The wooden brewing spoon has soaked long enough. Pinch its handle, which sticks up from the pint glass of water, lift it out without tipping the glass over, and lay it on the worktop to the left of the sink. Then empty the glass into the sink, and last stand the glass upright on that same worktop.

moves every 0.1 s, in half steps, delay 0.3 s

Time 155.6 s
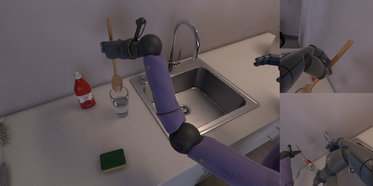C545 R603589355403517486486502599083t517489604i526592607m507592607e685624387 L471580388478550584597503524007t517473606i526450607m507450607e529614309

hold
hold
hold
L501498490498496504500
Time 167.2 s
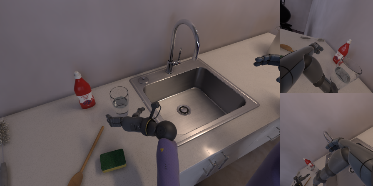C545 R603589355403517486486502599083t517489604i526592607m507592607e685624387 L481636351473543586595500530082t517531590i526387592m507387592e522648252

L489518544t500492506i500505504m500505504
L486524552t500499502i500501500m500500499e510512552
L486524555t500502497i500504501m500502500e509508555
L487522549t500502499i500502501m500502501
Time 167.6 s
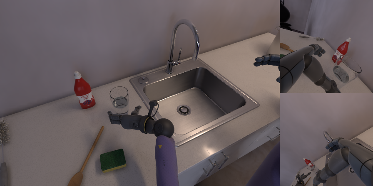C545 R603589355403518486486502599083t517489604i526592607m507592607e685624387 L479638357473543586595500530082t517521599i526399601m507399601e523649256

L489520544t500498500
L489516541t501498501
L492516537t500498501
L494512529
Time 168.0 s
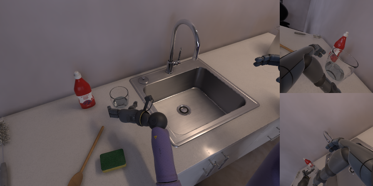C545 R603589356403518486486502599083t517489604i526592607m507592607e685624387 L475644368473543586595500530082t517521599i526401602m507401602e525652267

L497506518
L500500507
hold
hold
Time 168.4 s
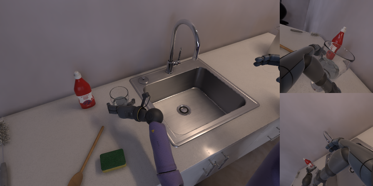C545 R603589356403518486486502599083t517489604i526592607m507592607e685624387 L473648376473543586595500530082t517519600i526401602m507401602e528653275

Lt500495503i500505503m500505503
hold
L502496499t500495502i500505503m500505503
Lt500492503i500505502m500505502
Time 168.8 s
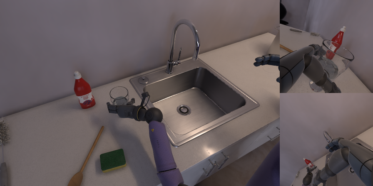C545 R603589355403517486486502599083t517489604i526592607m507592607e685624387 L473648377473542586595500530082t517519600i526401602m507401602e528653277

Li500505501m500505501
Lt500496502i500505501m500505501
Lt501502499i500506500m500506500
Li500501500m500506500
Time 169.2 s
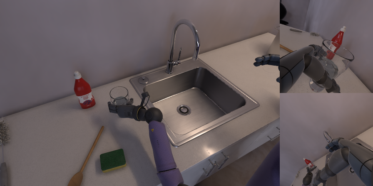C545 R603589355403517486486502599083t517489604i526592607m507592607e685624387 L473648377473543586595500530082t516512604i526408606m507408606e528653277

Lm500506500
Lm500506500
hold
hold
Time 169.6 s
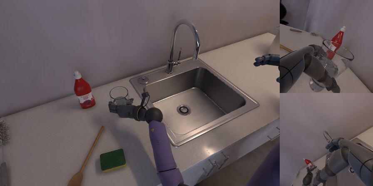C545 R603589355403517486486502599083t517489604i526592607m507592607e685624387 L473648377472542586595500530082t516515602i526412606m507412606e528653277

hold
hold
hold
Lt500488504i500506501m500504501
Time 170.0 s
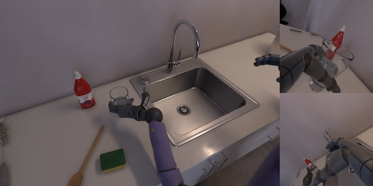C545 R603589355403517486486502599083t517489604i526592607m507592607e685624387 L473648377472542586595500530082t517515602i526412606m507412606e528653277

Lt500477506i500514501m500508501
Lt501467506i500523500m500513501
Lt502467504i500526499m500515501
hold
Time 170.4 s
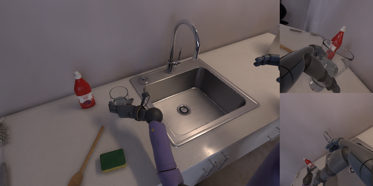C545 R603589355403517486486502599083t517489604i526592607m507592607e685624387 L473648377472542586595500530082t516513603i526412606m507412606e528653277

Li500525500m500516501
Lt502474502
hold
hold
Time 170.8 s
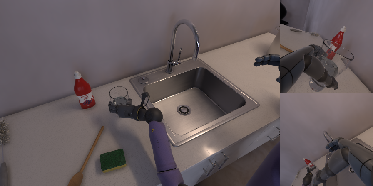C545 R603589355403517486486502599083t517489604i526592607m507592607e685624387 L473648376472542586595500531075t516504606i526413606m507413606e528653277

hold
L503488501t503475502i500525499
L502478499
L503458498
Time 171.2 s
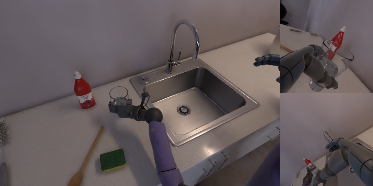C545 R603589355403517486486502599083t517489604i526592607m507592607e685624387 L473648376472542586595500531074t515504606i526414607m507414607e528653277

L502438496e486476508
L505430497e485472511
L503436498t506475503e489476513
L503452498
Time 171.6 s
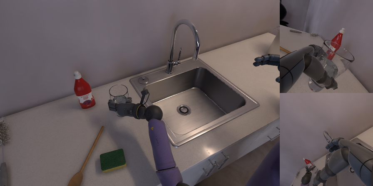C545 R603589356403518486486502599083t517489604i526592607m507592607e685624387 L473644377473543586595500530073t514504606i526415607m507415607e527652277

L503468498
L503482498i500523499
hold
hold
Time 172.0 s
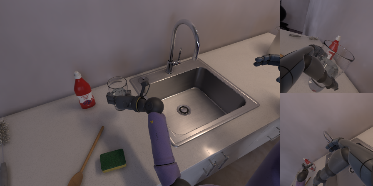C545 R603589355403517486486502599083t517489604i526592607m507592607e685624387 L473633377473543586595500530075t515506606i526415607m507415607e525647279

L513494499501504502500
L528492500501506502500
L550488503500512500500t505474503m499514501
L572484509500518500500
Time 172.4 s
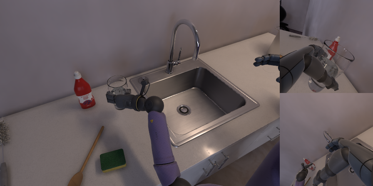C545 R603589356403518486486502599083t517489604i526592607m507592607e685624387 L473632377473543586595500530076t515506606i526415607m507415607e524646279

L590486512500522500500e503508494
L600488513500526500500e503508494
L605494513500526500500e507512496
L606500515500528500500e512516500
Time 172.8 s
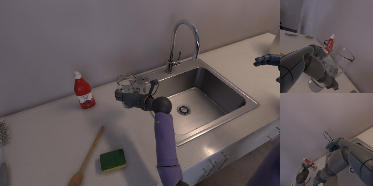C545 R603589355403518486486502599083t517489604i526592607m507592607e685624387 L485631378482542589598500520075t516505606i526415607m507415607e525648278

L606504514500528500500e513516502
L605508513500526500500e512516505
L605508513500526500500e515516510
L606508515500528500500e517516513
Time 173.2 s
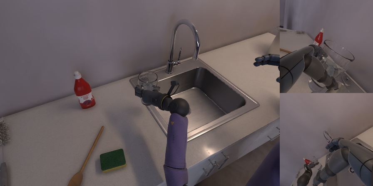C545 R603589355403518486486502599083t517489604i526592607m507592607e685624387 L508631382501542591600500499075t516505606i526415607m507415607e527651276

L606506515499528505500t506476503i499524499m499514501e516514516
L600506513497524511500e515512521
L580502511496518521500e511504523
L561498509494512529500e506498522
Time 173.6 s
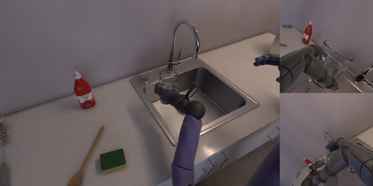C545 R603589356403517486486502599083t517489604i526592607m507592607e685624387 L531634385519543589598500479075t516505606i526415607m507415607e530654278

L540496505492506535500e502492520
L524494502493502536500
L514494501493500536500
L513494499492500537500t503476503i499523499m499514501
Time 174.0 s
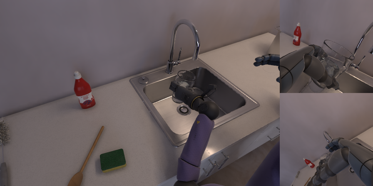C545 R603589356403517486486502599083t517489604i526592607m507592607e685624387 L547636387521550584593516467075t518506606i526415607m507415607e532656282

L511496498492500537500
L509496499493500536500
L506496499493500536500e493488509
L506498499493500536500
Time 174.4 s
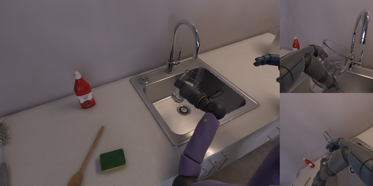C545 R603589356403517486486502599083t517489604i526592607m507592607e685624387 L550636388506558581585539466076t518507606i526415607m507415607e532654285

L505496497493500536500
L505498497492500537500t502475503
L503496498492500537500e492486507
L503498498493500536500
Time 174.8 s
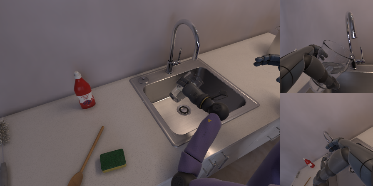C545 R603589356403517486486502599083t517489604i526592607m507592607e685624387 L550637388490562578572559463076t518507605i526416607m507416607e531652286

L505496497493500536500t501475503i500523498m499512500
L506496499493500536500
L506496499493500536500e495486507
L509496499492500537500
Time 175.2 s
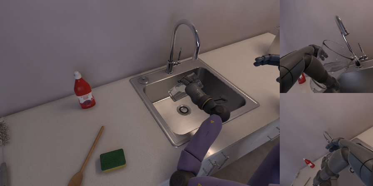C545 R603589356403517486486502599083t517489604i526592607m507592607e685624387 L550638388473561575553574459075t518507605i526417607m507417607e530650287

L511494498492500537500t500475503m500511500
L512494497493500536500
L513494499493500536500
L514492501493500536500e497488511
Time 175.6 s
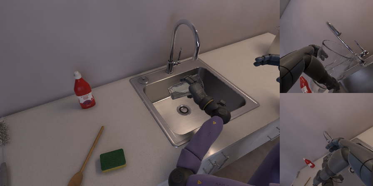C545 R603589356403517486486502599083t517489604i526592607m507592607e685624387 L551638388456555571531584455075t518508605i526417607m507417607e529648288

L517492502493500536500t499475503i500522499e498486513
L517492502493500536500e500488512
L519490501492500537500e500490512
L519492501492500537500e501490513
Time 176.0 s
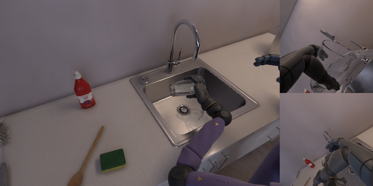C545 R603589356403517486486502599083t517489604i526592607m507592607e685624387 L553637388443544569508587451074t518507605i526417607m507417607e529646290

L520492502493500536500e501490513
L519492501493500532500e502492511
L514492501495500524500e501494509
L509494499497500515500e500494507
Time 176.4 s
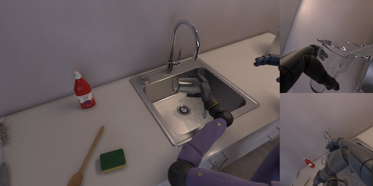C545 R604589356403517486486502599083t517489604i526592607m507592607e685624387 L556636389432531567484582446074t517507605i526417607m507417607e529644292

hold
hold
hold
L503496498
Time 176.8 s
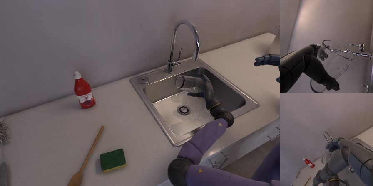C545 R604589356403517486486502599083t517489604i526592607m507592607e685624387 L558635389428521566471577443074t517507605i526417607m507417607e529643294

hold
hold
Lt499475503m500511501
hold
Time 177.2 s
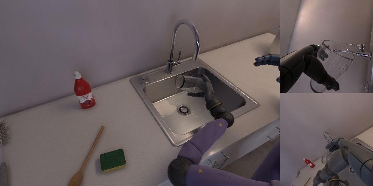C545 R604589356403517486486502599083t517489604i526592607m507592607e685624387 L558635389428522566471577443074t517507605i526417607m507417607e529643294

hold
hold
hold
hold
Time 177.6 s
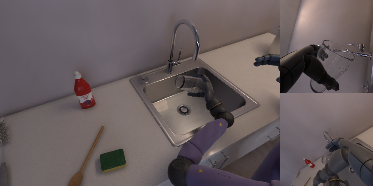C545 R604589356403517486486502599083t517489604i526592607m507592607e685624387 L558635389428522566471577443074t517507605i526417608m507417608e529643294

hold
hold
hold
hold
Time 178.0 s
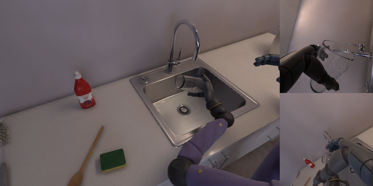C545 R604589356403517486486502599083t517489604i526592607m507592607e685624387 L558635389428522566471577443074t516507605i526417608m507417608e529643294

L499496498501500497500
L496496498503500489500
L493496495505500481500
L489494493505500474500
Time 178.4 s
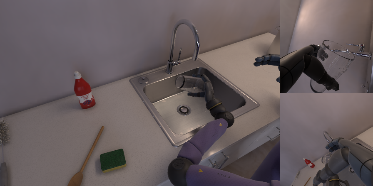C545 R604589356403517486486502599083t517489604i526592607m507592607e685624387 L558635389428522566472577443074t516507605i526417608m507417608e529643294

L485494495506500466500
L484494496508500465500
L483496494508500465500e497502490
L482496492507500464500e496500489
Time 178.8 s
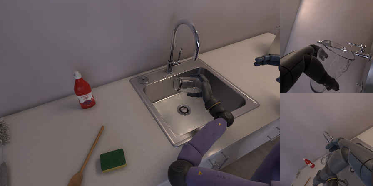C545 R604589356403517486486502599083t517489604i526592607m507592607e685624387 L556635389432531567485583446074t516507605i526417608m507417608e529644292

L480494493508500465500e496502489
L477496493508500465500e495504487
L475496494508500465500e494504485
R501496497 L474494492508500465500e493502483
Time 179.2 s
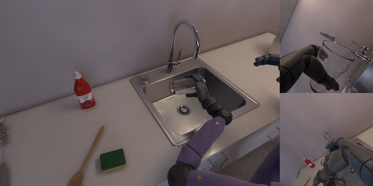C545 R604589356403517486486502599083t517489604i526592607m507592607e685624387 L552635388443545569509586451074t516507605i526417608m507417608e528645290

L474494492508500465500e493500481
L472496491508500465500e493500481
L471496489508498465500e492500479
L466496485510496466500e492502479
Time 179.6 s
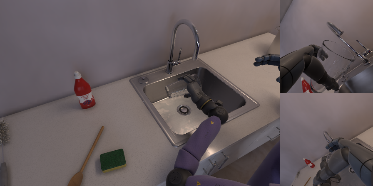C545 R603589356403517486486502599083t517489604i526592607m507592607e685624387 L546635387457555571532584455074t516507605i526417608m507417608e527646286

L463494480513492467500
L460496475512488470500
L458494471514484473500
L454494469515482475500
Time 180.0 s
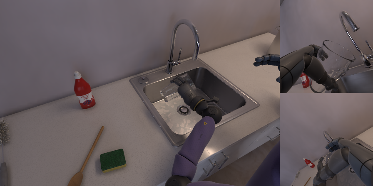C545 R603589356403517486486502599083t517489604i526592607m507592607e685624387 L539636385470559575554575462074t515507605i526417608m507417608e525646281

L453496467518480475500e498504476
L453494467518480475500t503475503i500523498
L455494466516480477500
L455496466515480475500
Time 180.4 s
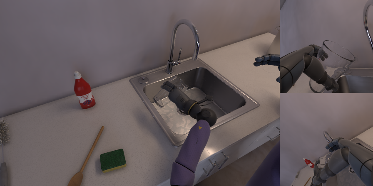C545 R603589355403517486486502599083t517489604i526592607m507592607e685624387 L529635379474557578573565478074t515507605i526417608m507417608e524648275

L456496468515480475500
L453494467516478477500e498502485
L453494467516480477500e496498486
L453494467515480475500e499500487
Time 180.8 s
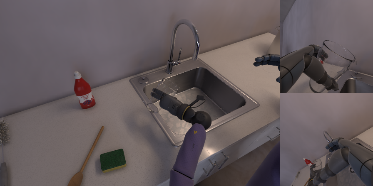C545 R603589355403518486486502599083t517489604i526592607m507592607e685624387 L518635372472552581586550497074t515507605i526417608m507417608e524649270

L455494466517480474500e500502488
L456494468518480475500e500502488
L456498468516480477500
L453502467515480475500
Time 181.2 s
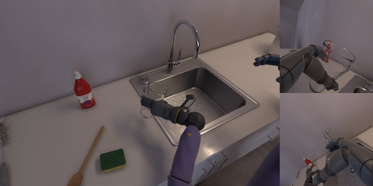C545 R603589355403517486486502599083t517489604i526592607m507592607e685624387 L507635365469548582593532517074t515507605i526417608m507417608e523649266

L457520470513482479500
L463536473511486484500
L472542477509490488500
L481536483507492491500t504475503m499512500e504508484
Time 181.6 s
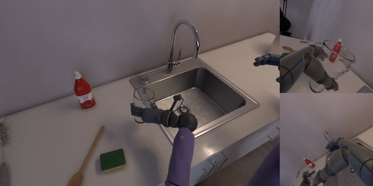C545 R603589355403517486486502599083t517489604i526592607m507592607e685624387 L497636359465544583594511533074t515507605i526417608m507417608e524650263

L490526492
L498518497501498497500
L502514496
L503510498
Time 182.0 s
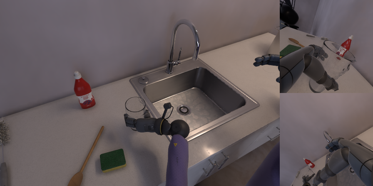C545 R603589355403518486486502599083t517489604i526592607m507592607e685624387 L491645355463542583591501541074t515507605i526417608m507417608e525652258

L503504498
hold
hold
hold
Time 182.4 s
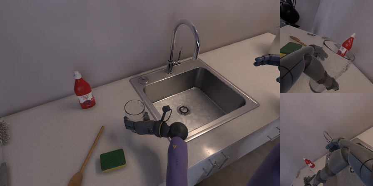C545 R603589355403517486486502599083t517489604i526592607m507592607e685624387 L490648355463542583591500541074t516507605i526417608m507417608e526653257

L502502499t501487502i500512500m500506500
Lt499500500i500499500m500499500
Lt500502500i500498500m500498500
Lt500503499i500496500m500496500
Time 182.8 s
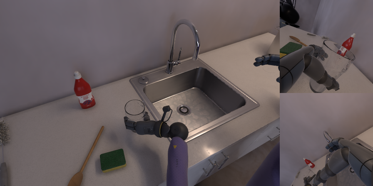C545 R603589355403517486486502599083t517489604i526592607m507592607e685624387 L491649355463542583591500541074t517507605i526417608m507417608e526654257

Lt500505498i500489498m500490498
Lt500513492i500480491m500485494
L502498499t498513491i500484492m500486493
Lt500507495i500491495
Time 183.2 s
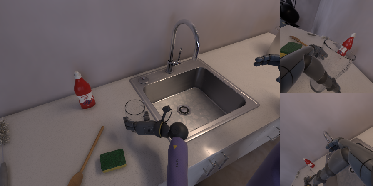C545 R603589355403517486486502599083t517489604i526592607m507592607e685624387 L491649355463542583591500541082t517512604i526413607m507413607e526654257

Lt500501499i500497498
hold
hold
Lt500499501
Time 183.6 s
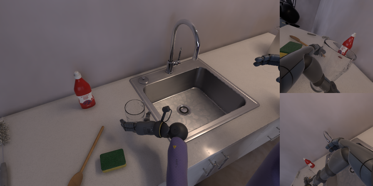C545 R603589355403518486486502599083t517489604i526592607m507592607e685624387 L490649355463542583591500541082t516524596i526397600m507397600e526654257

hold
hold
hold
hold
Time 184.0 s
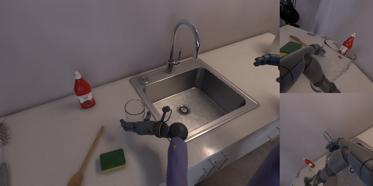C545 R603589355403517486486502599083t517489604i526592607m507592607e685624387 L490649355463542583591500541082t517522598i526397600m507397600e526654257

hold
hold
L504494495
L506490487
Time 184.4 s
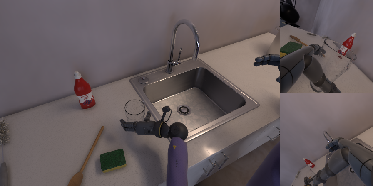C545 R603589355403517486486502599083t517489604i526592607m507592607e685624387 L490649355463542583591500541082t517522598i526397600m507397600e526654257

L514484476
L518478464
L522470455e489478462
L524466449e487472459
